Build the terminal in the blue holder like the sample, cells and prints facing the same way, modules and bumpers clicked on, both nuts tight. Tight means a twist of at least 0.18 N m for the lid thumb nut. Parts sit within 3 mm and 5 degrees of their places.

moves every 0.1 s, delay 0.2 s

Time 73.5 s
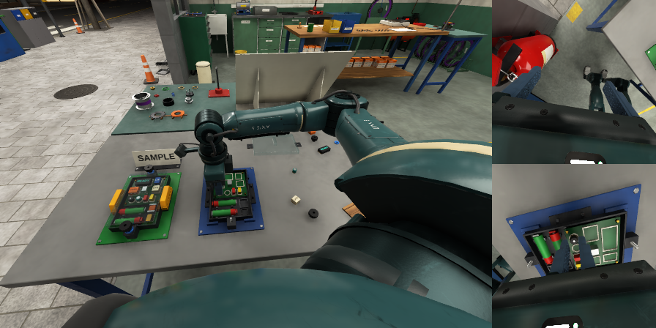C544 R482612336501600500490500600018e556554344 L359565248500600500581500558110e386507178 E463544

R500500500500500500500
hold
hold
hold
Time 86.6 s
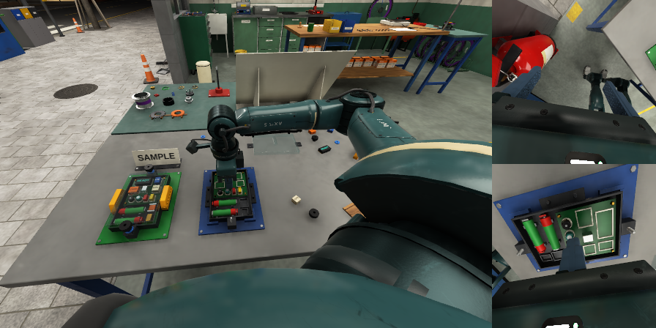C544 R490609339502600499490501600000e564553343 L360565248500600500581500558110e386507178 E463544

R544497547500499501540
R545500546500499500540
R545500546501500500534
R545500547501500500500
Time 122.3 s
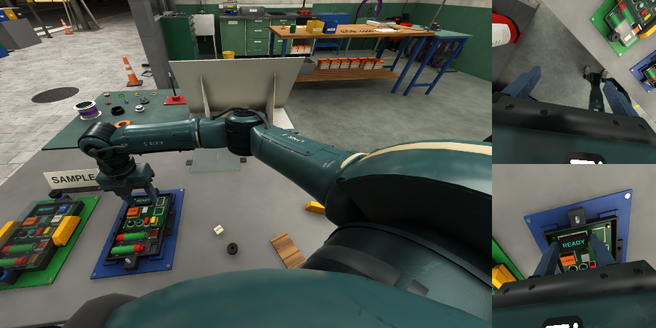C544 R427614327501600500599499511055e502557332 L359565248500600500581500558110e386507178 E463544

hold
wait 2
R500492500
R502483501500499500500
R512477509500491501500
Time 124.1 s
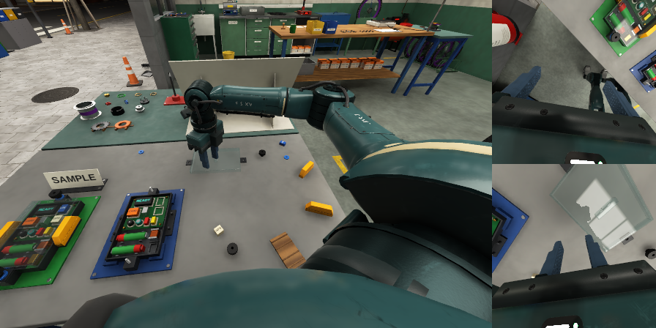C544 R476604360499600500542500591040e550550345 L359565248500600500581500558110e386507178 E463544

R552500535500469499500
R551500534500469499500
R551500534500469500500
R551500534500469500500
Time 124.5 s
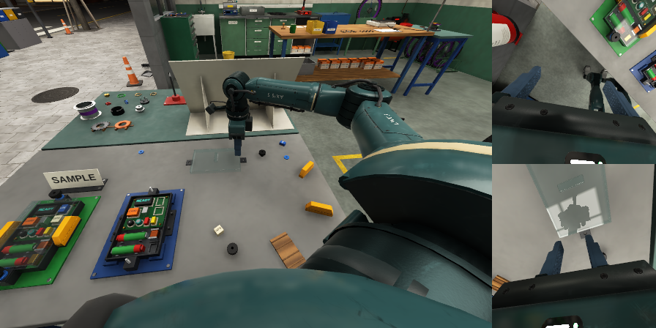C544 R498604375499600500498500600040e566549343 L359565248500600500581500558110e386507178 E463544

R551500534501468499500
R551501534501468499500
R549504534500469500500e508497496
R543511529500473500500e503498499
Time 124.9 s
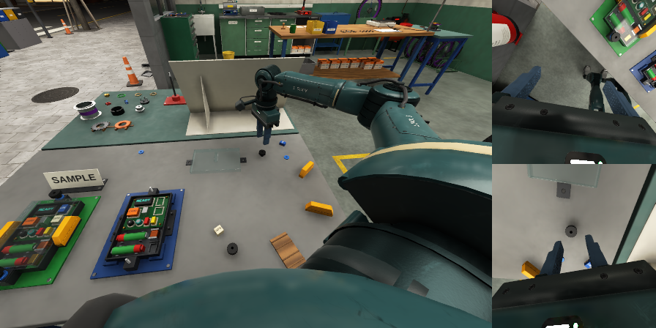C544 R519604389500600499454501589040e576547339 L359565248500600500581500558110e386507178 E463544

R533516522500477499500
R520516513501483499500
R508513506501490499500
R502508502500495500500
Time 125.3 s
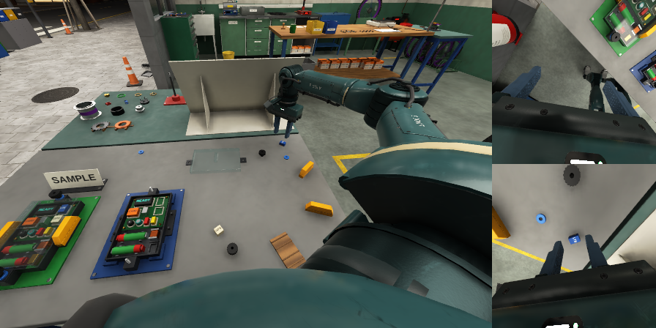C544 R538608402500600499423501564040e577547338 L359565248500600500581500558110e386507178 E463544

R500503500500498500500
hold
hold
R499504500
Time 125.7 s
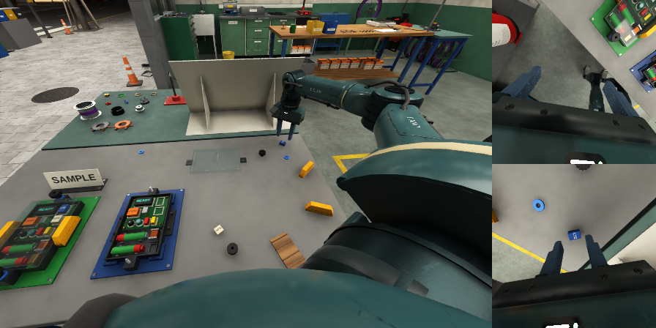C544 R540612403500600499417501556040e577548339 L359565248500600500581500558110e386507178 E463544

R499509501500501500500
R499515501
R500517501
R501514500
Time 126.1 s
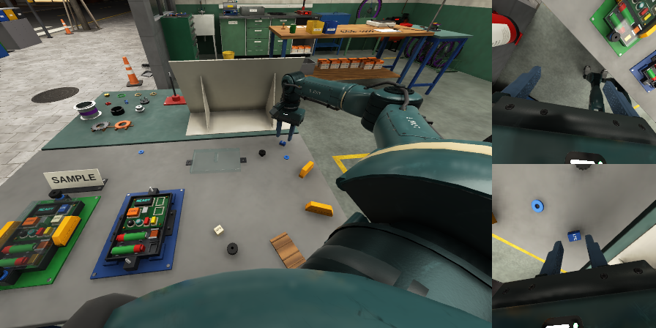C544 R540614403501600499417501556040e577549339 L359565248500600500581500558110e386507178 E463544

R500509500
R500504500
hold
R500500500
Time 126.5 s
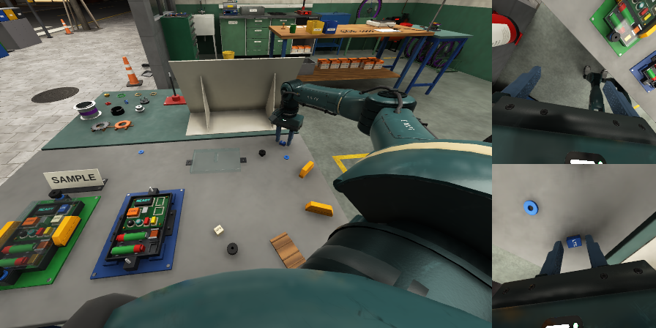C544 R540620403501600499418501557040e576551339 L359565248500600500581500558110e386507178 E463544

R500500500500500500460
hold
hold
hold
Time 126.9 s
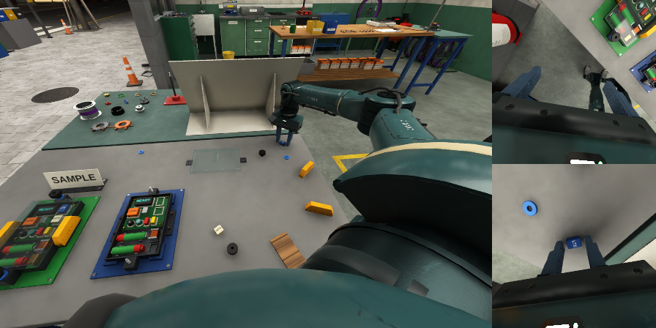C544 R540620403501600499418501557032e575551339 L359565248500600500581500558110e386507178 E463544

hold
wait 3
R500492500
R498483499500501500500
R489471492500505500500
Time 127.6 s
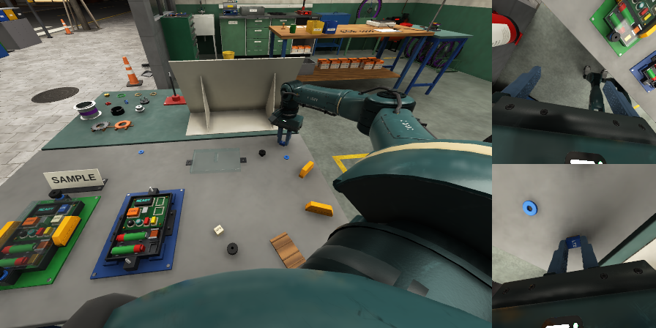C544 R540620403501600499418501557023e575551339 L359565248500600500581500558110e386507178 E463544

R478465483500508500500
R464470473500511500500
R453482466500512500500
R448492462500512500500
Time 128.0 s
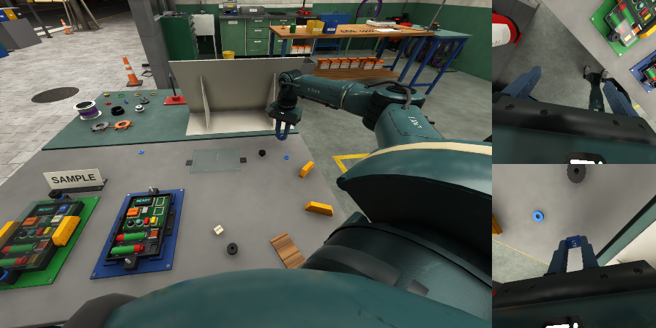C544 R535609400501600499421501562023e578548338 L359565248500600500581500558110e386507178 E463544

R447497461499512500500
R447500461499512500500
R447501461500512500500e478501508
R447501461500513501500e473500509
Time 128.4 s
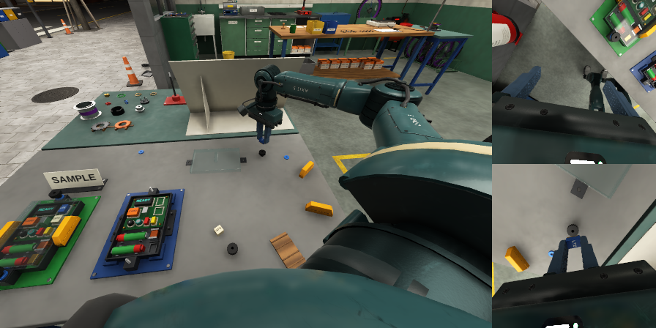C544 R514604385501600500433501575023e575547340 L359565248500600500581500558110e386507178 E463544

R448500462500513501500
R448501461500512500500
R447500461500512500500
R447500461499512500500
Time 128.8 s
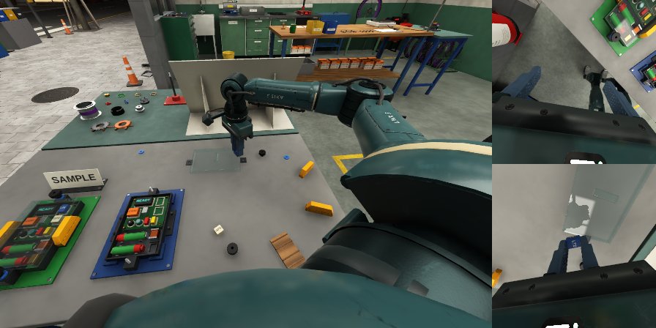C544 R492604368501600500448500586023e563548344 L359565248500600500581500558110e386507178 E463544

R447500461500513500500
R448501461500513500500
R448500461500512500500
R449500462500512500500
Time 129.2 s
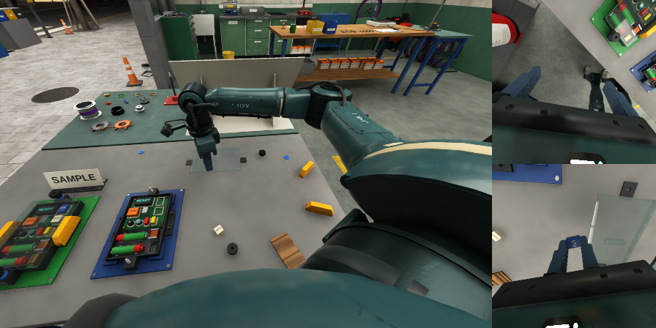C544 R469604351501600500464500593023e544550346 L359565248500600500581500558110e386507178 E463544

R451501464500511501500
R459505469500510501500
R469509477500508500500
R482512488500505500500
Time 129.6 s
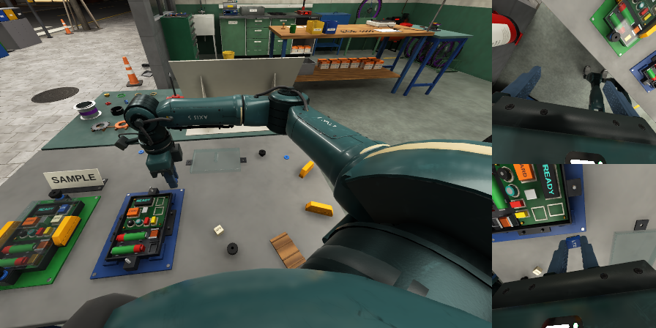C544 R447604335502600500481500598023e522551342 L360565248500600500581500558110e386507178 E463544

R493512495
R499509499
R501505501
R500503501
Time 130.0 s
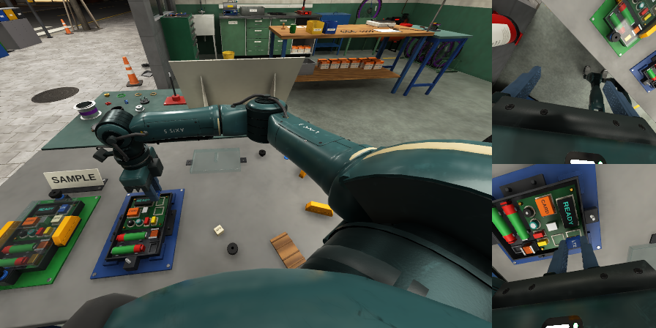C544 R438609328502600500489500599023e512554338 L360565248500600500581500558110e386507178 E463544

hold
R500501500
hold
hold
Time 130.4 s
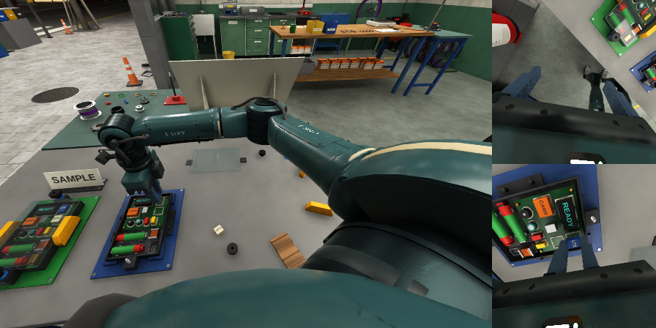C544 R438610328501600500489500599023e512554338 L359565248500600500581500558110e386507178 E463544

hold
R501503500
R501506500
R501508500
R500507500
R500507500
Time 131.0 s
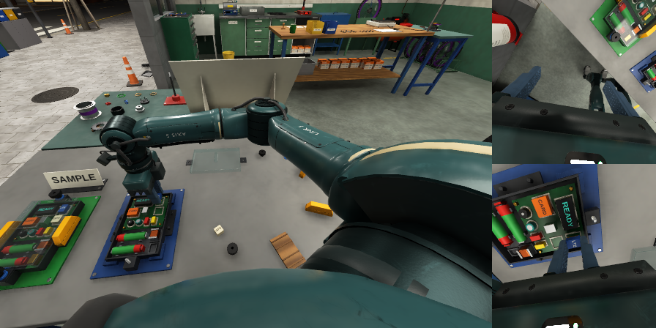C544 R439612328501600500489500599023e513555338 L359565248500600500581500558110e386507178 E463544

R500506500
hold
hold
R500504500
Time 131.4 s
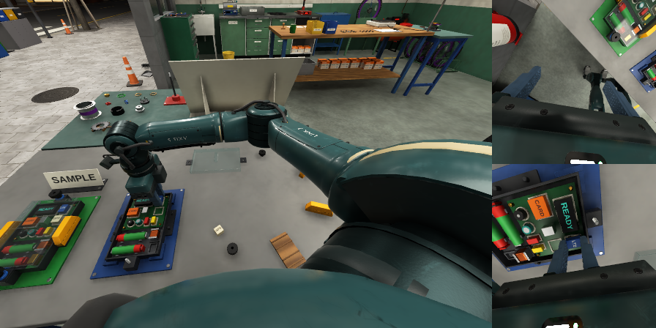C544 R439614329501600500489500599023e513556338 L359565248500600500581500558110e386507178 E463544

R500506500
R500510500
R500514500
R500517500
R500518500
hold
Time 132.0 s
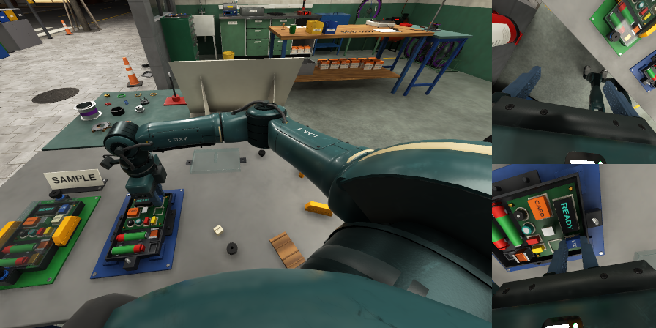C544 R438615329501600501489500599023e512557338 L359564248500600500581500558110e385507179 E463544

hold
R500511500500500500500
R500504500
R500502500
R500500500500500500510
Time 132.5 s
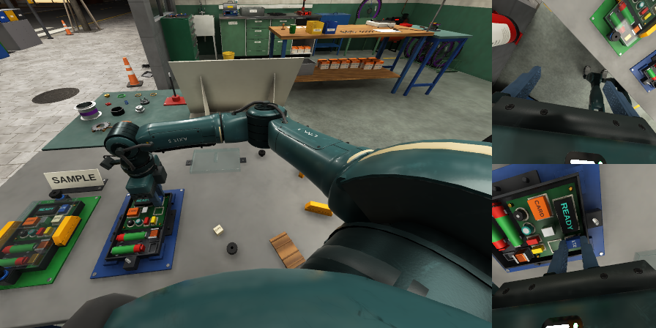C544 R438615329500600501489499599023e513557338 L359565248500600500581500558110e386507178 E463544

R500500500500500500505
hold
hold
hold
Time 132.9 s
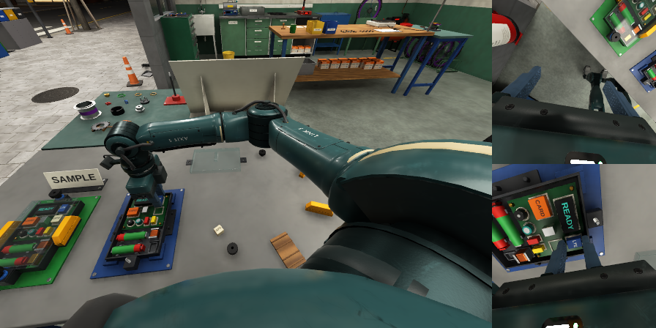C544 R439615328501600500489500599028e513557338 L359564248500600500581500558110e386507178 E463544

hold
R500491500
R503481499500502500500
R518477492500512500500
R536480483500523500500
R550488478500531500500
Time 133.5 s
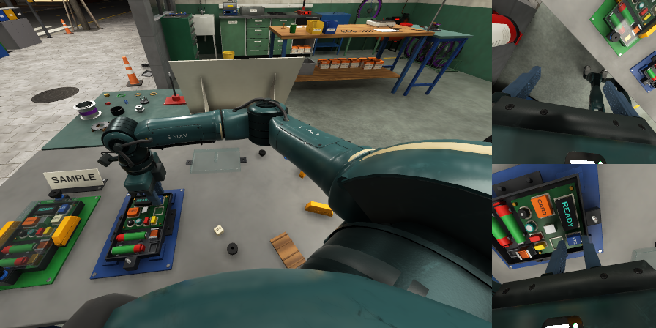C544 R439611328501600501490499600028e514555339 L359565248500600500581500558110e386507178 E463544

R557496474500534500508
R560501472500535499500
R560503473500534499500
R554508476499531499500
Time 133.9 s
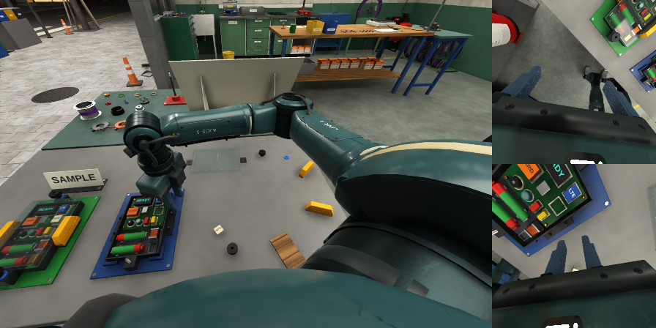C544 R458605320500600501531499595033e529554344 L359565248500600500581500558110e386507178 E463544

R544513480499527499500
R528516487499520499500e522506498
R513515494500512499500
R504509498500505499500
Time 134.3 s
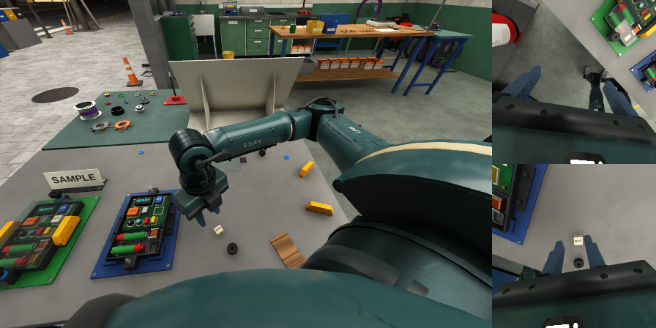C544 R480608309500600501569499572036e547558344 L359565248500600500581500558110e386507178 E463544

hold
hold
hold
R499504500
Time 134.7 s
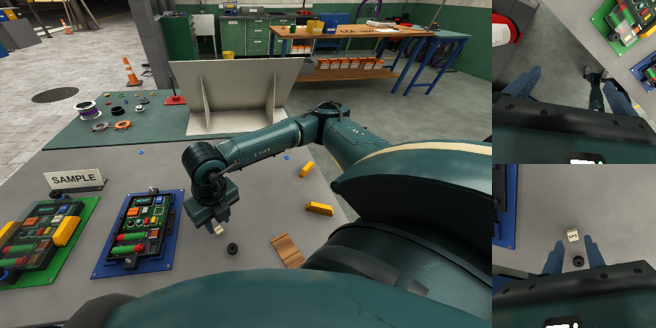C544 R484612308501600500577499564036e549559344 L359565248500600500581500558110e386507178 E463544

R499509499
R499515499
R500517500500501500500
R500514500
R500509500
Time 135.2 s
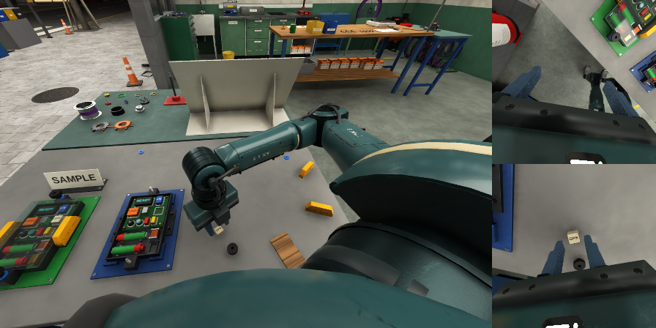C544 R484616307502600500577499564036e549561344 L359565248500600500581500558110e386507178 E463544

R500505500
hold
hold
R500499500500500500464
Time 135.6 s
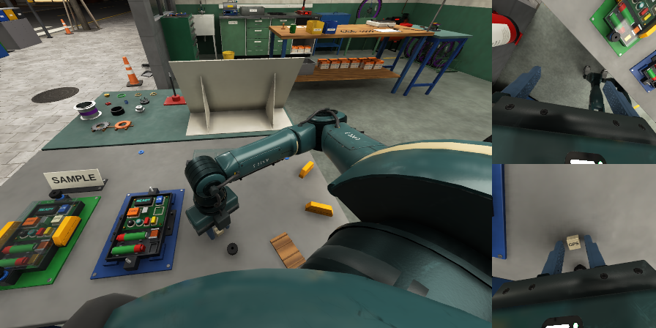C544 R484620307502600500577499563036e549563343 L359565248500600500581500558110e386507178 E463544

hold
hold
hold
hold
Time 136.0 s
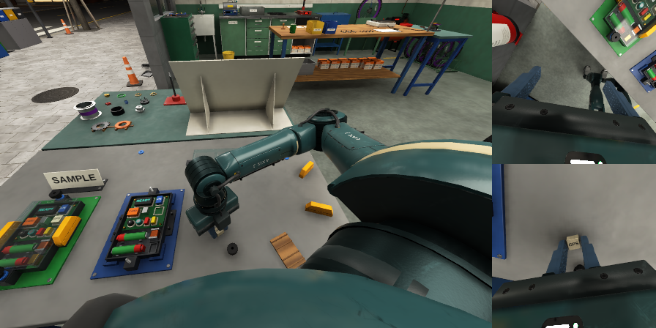C544 R484620307502600500577499563021e549563343 L359565248500600500581500558110e386507178 E463544

hold
R500494500
R498486500
R493475502500504501500
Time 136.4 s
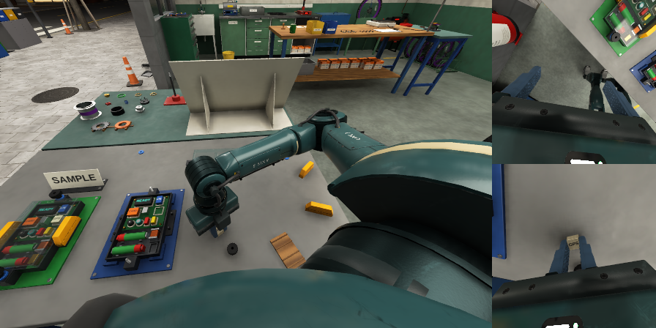C544 R484620307502600500577499563019e549563343 L359565248500600500581500558110e386507178 E463544

R486468504500509500500
R470472509500514500500
R454482513500518500500
R446491515500519500500
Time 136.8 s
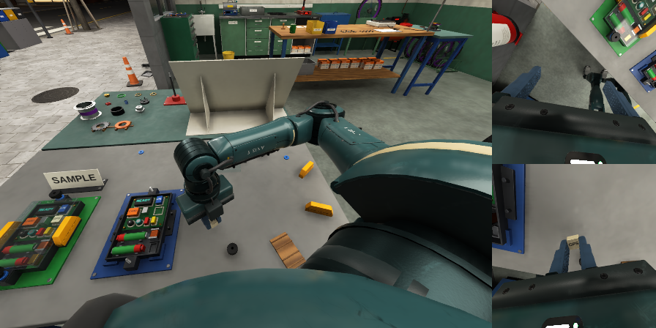C544 R479609309501600500583499556019e546560344 L359565248500600500581500558110e386507178 E463544

R445497516500519500500
R447500516500518501500
R451502515501517501500
R460505512501514501500
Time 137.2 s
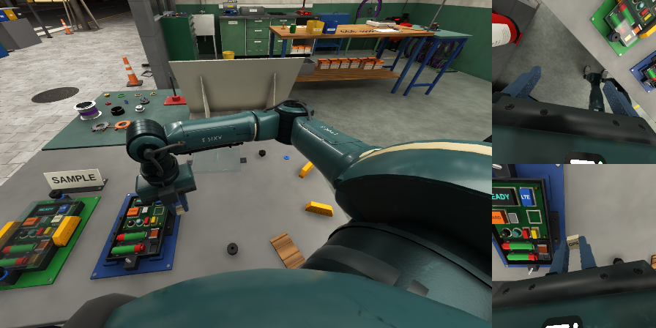C544 R456605315502600500595498531019e528558343 L359565248500600500581500558110e386507178 E463544

R470508509501511500500
R483510506501507500500
R493510503500504501500
R498508501500502501500
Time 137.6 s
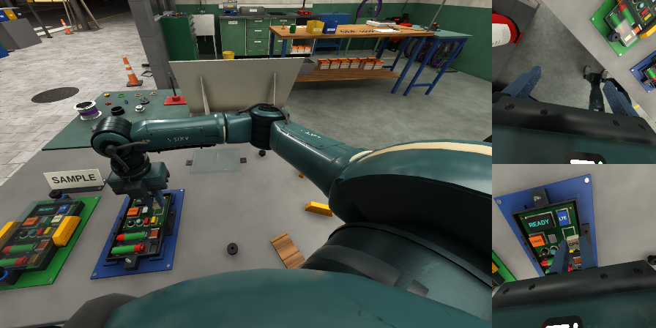C544 R441608320502600500599498512019e514558338 L360565248500600500581500558110e386507178 E463544

R500505501
R500503500
R501502500
R501502500
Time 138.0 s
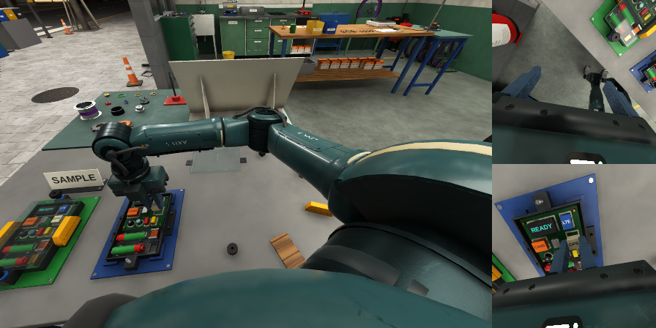C544 R440610320501600500599499510019e513559337 L359565248500600500581500558110e386507178 E463544

hold
hold
hold
R499503500
R498506499
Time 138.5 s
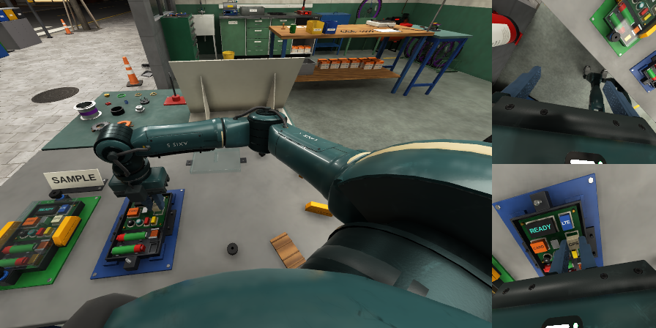C544 R440611320501600500599499510019e513560337 L359565248500600500581500558110e386507178 E463544

R498507499
R499506500
R500506500
R500506500
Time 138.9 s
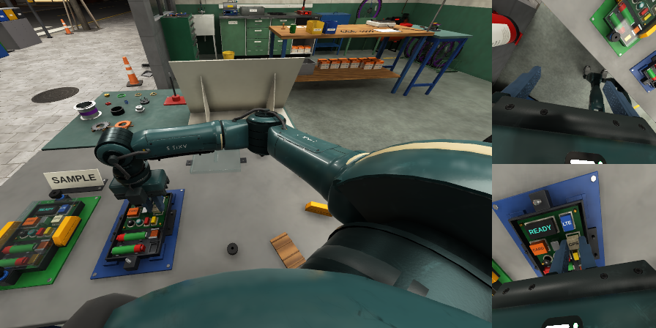C544 R440613320501600500599499510019e513561337 L359565248500600500581500558110e386507178 E463544

R500505500
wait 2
R501503500
R501501500
R501501501
